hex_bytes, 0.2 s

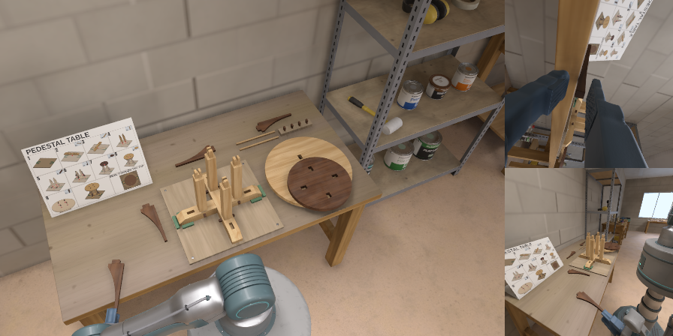R -454 1492 519, -4 -1 100, 1 -100 -1, 26. Base. Camera 2247, 2 79 62, 100 -2 0

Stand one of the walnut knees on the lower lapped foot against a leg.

7FF7F08EC7FA8097FCB57800800800
